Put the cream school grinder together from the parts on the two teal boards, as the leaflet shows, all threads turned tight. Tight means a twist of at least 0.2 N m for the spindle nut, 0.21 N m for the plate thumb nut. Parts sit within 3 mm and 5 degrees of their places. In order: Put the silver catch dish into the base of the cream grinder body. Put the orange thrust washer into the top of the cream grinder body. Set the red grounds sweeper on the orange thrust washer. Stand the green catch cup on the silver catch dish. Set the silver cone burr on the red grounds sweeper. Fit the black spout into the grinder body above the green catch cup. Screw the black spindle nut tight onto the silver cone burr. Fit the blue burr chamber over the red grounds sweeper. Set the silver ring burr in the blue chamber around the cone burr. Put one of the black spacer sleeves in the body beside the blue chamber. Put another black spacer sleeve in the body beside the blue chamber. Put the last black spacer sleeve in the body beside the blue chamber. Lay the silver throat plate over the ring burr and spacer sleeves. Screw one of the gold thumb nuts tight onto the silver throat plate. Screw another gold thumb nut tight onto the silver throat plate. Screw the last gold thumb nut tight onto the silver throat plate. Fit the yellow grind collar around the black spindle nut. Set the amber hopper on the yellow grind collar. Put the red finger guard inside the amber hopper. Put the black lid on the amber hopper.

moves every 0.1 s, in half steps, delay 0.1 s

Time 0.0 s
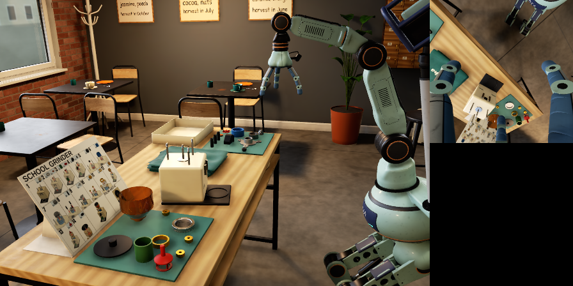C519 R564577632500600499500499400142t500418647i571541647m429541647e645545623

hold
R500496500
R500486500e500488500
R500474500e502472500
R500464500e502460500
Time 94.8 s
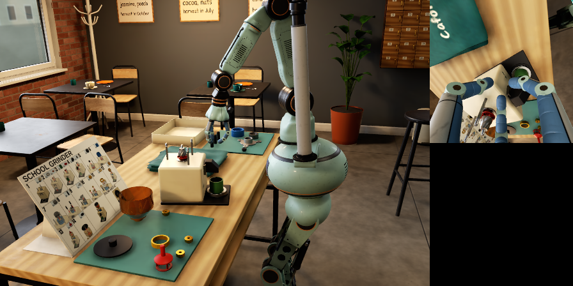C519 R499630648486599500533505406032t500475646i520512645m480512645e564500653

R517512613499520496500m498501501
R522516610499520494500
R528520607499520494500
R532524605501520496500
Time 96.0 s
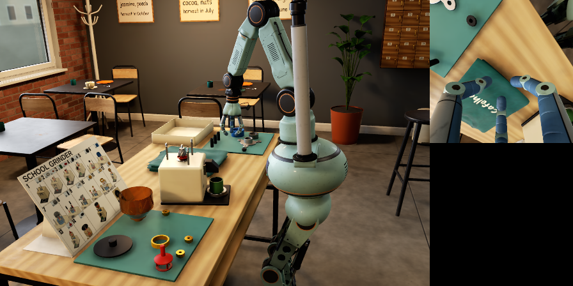C519 R522646715496600499490499400037t500473647i523513646m477514647e552509682

R550546592501518494500
R548552587501514494500
R540562575503510496500
R533566564504508497500
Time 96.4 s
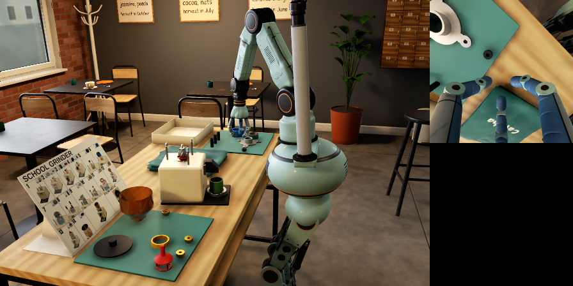C519 R531655733498600499479499402037t500473647i523513646m477514647e551516695

R522558542
R511544519
R503524504
hold
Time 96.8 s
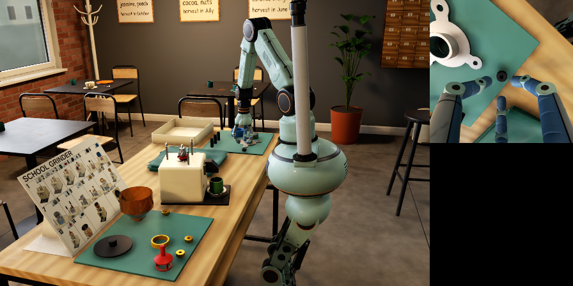C519 R537667742499600500476500403037t500473647i523513646m477514647e550526708

hold
hold
R500510500
R502520500
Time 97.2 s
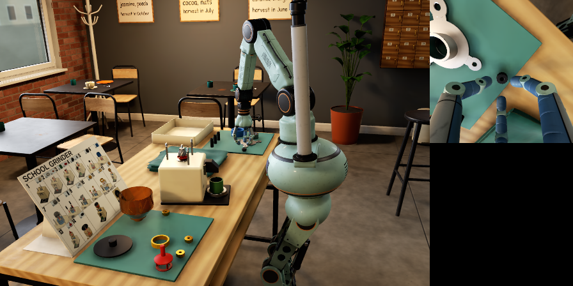C519 R536668742499600501476500403037t500473647i523513646m477514647e549526708

R502530500
R502534498
R500528498
R500520500
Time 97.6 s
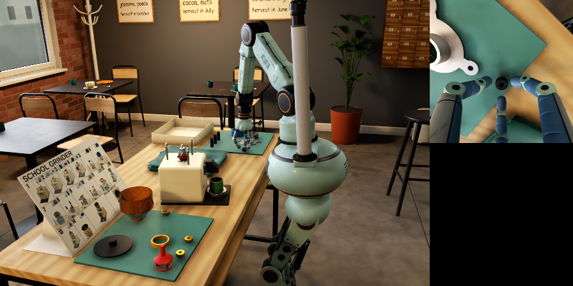C519 R537674742500600500476500403037t500473647i523513646m477514647e548530711

hold
R500504500
hold
Rt500505500i496498500m504497500
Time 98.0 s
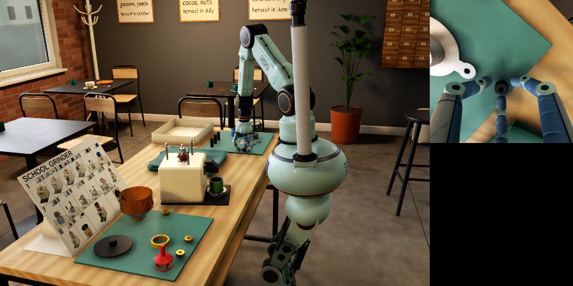C519 R537677742500600501476500403037t500473647i523513646m477514647e547532713

hold
Rt500505500m504497500
Rt500505500i496498500m505498500
Rt500505500i496498500m505498500
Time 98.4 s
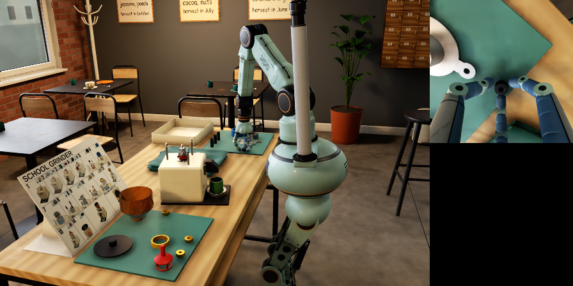C519 R537677742500600501476500403029t500478647i520511646m480511647e547532713

Rt500505500m505498500
Rt500505500i496498500m505497500
Rt500503499i497498499m504497498
Rt500508496i489494495m511493494
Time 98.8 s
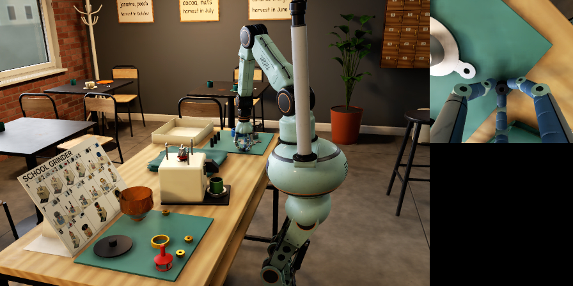C519 R537677742500600501476500403021t500482647i517510647m484510648e547532713

Rt500514492i482490489m518489488
Rt500516491i480489488m520488487
hold
Ri482489489m519488488
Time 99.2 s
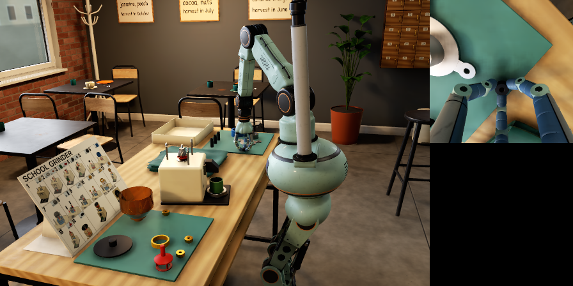C519 R537677742500600501476500403018t500483646i516509646m486509646e547532713

hold
hold
R500484500t500512494i484491491m516489490
R498464498t500510495i487493493m513491492
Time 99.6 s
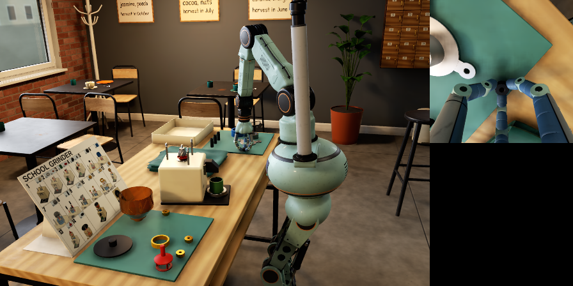C519 R537676742500600500476500403018t500483646i516509646m486509646e547531712

R490444487500498500500
R480430474500494500500
R466426456498486498500m513491493
R454430440498478498500t500513494i486492492m515490491
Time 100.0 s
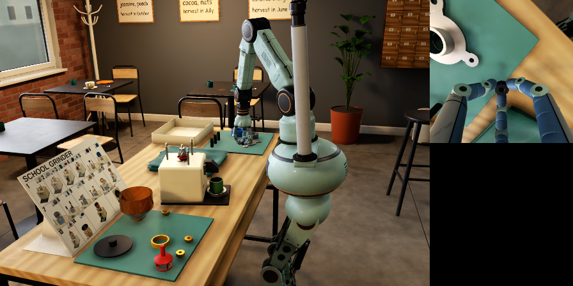C519 R535665739499600501478501403019t500483646i516509646m485509646e549523704

R446438430500468500500t500514493i484490491m517489490
R444444425500460500500t500516492i482489489m519488488
R441450423498456500500
R439454421498454500500
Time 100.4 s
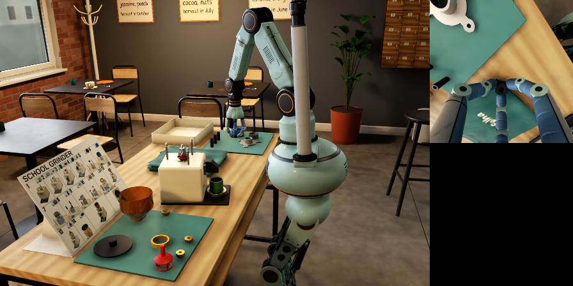C519 R522649722500600501505501400018t500483646i515509645m485509646e549511684

R439458419498454500500
R437460418498454500500
R437462418498454500500
R435462418498452500500
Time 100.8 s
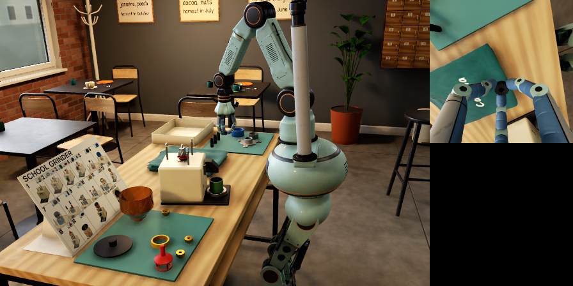C519 R510641707500600501535501406018t500483646i515509645m485509646e549508674

R435462420498452500500
R437460420498454500500
R437462418496454501500
R436462416496452503500
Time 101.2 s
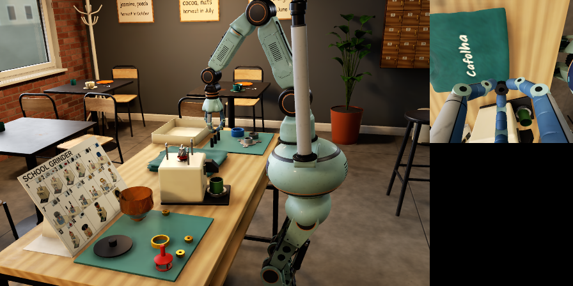C519 R494631687500600501569500427018t500483646i515509645m485509646e550505663

R438464415498452502500
R442466415498454500500
R446470408498454500500
R449474406498454500500
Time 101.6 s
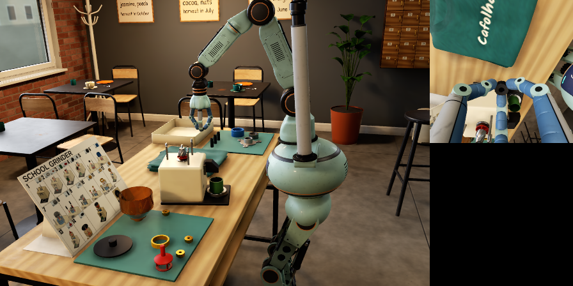C519 R483624670500600500588500452018t500483646i515509645m485509646e549505658

R453478403498456500500
R456480399498460500500
R464486398498466500500
R470490397498470500500
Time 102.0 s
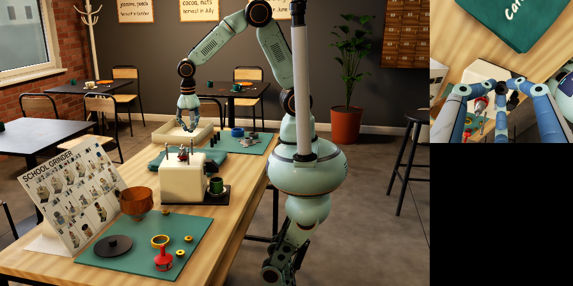C519 R473619649500600500599500484018t500483646i515509645m485509646e545507652

R479496402498476500500
R484502407498480500500t500513494i486491492m516490491
R491504431498488500500t500515493i484490491m518489489
R496502454t500513494i486491492m516490491
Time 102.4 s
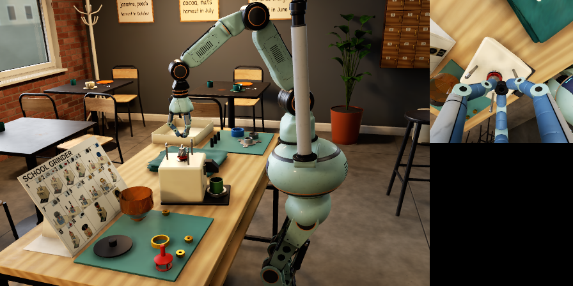C519 R468618625501600500600499504018t500483646i515509645m485509646e539510643

R499502480t500512494i488492493m514491492
R501502494t500511495i489493494m513491493
hold
Ri488493494
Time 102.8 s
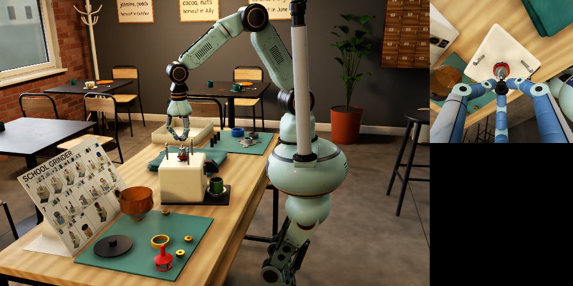C519 R467619621500600499600500505019t500483646i516508646m485509646e539510642

hold
R500510500
R500520500
R498522500
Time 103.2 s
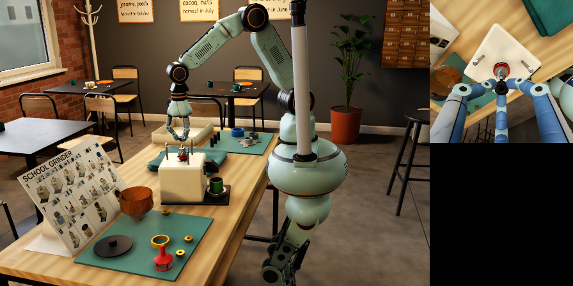C519 R467619621500600499600500505019t500483646i516509646m485509646e538510642

R498520500
R500518500
R500516500
R500510500
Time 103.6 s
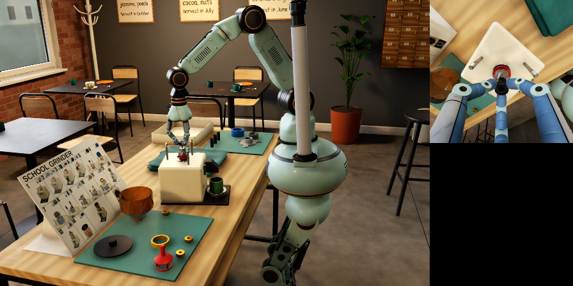C519 R467624621501600499600499505019t500483646i516509646m485509646e536512642

hold
R500500500t500512495m514490492
hold
R500500500500508500500
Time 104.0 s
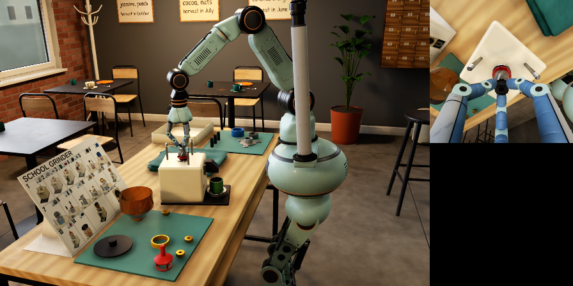C519 R467625620500600499600500505019t500483646i516509646m485509646e536512642

R500500500500548500500t500512494i487492493
R500502500500594500500
R500502500500614500500
R500500500500618500500t500513493i485492492m515488490
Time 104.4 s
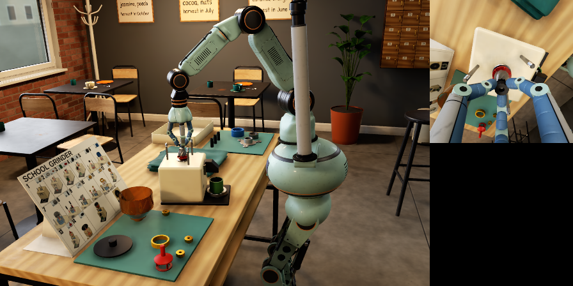C519 R467625621500600499591500459019t500483646i516508646m485509646e536512642

R500500500500618500500t500515493i483491491m517487489
R500500500500618500500t500516492i482491490m518486488
R500500500500618500500
R500500500500618498500
